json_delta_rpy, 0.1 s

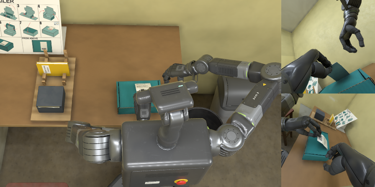R 429 -116 945, -6 8 -99, 41 91 5, 21, tips 15 31 123, 21 66 125, 4 68 125, -12 68 122, -27 70 109. L 391 16 934, 95 0 -32, -32 0 -95, 0, tips 15 -40 124, 21 -50 126, 5 -51 125, -13 -47 120, -28 -49 109. Base. Camera -437 170 2420, 48 -8 -87, -7 -100 5

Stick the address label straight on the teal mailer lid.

{"right": {"position": {"x": 6.4, "y": 12.6, "z": -1.4}, "rotation": {"roll": -1.3, "pitch": -0.8, "yaw": 2.1}, "grip": 0.27}, "left": {"position": {"x": -0.6, "y": 0.1, "z": -3.8}, "rotation": {"roll": 0.4, "pitch": 1.9, "yaw": 0.0}}}
